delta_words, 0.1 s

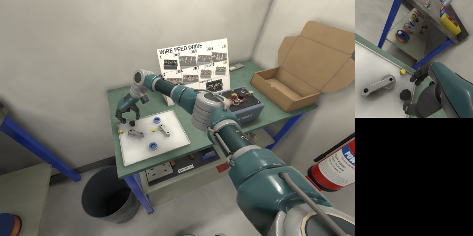R -229 541 486, 1 100 -1, -96 0 -28, 47, tips 15 16 125, 24 78 125, 6 78 125, -10 41 66, -21 39 60. Camera 1442, 0 74 67, 100 0 0

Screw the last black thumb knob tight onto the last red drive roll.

R left 1 down 2 tipaway 0 close 2t500503500i500498500m500498500r500500500l500500500
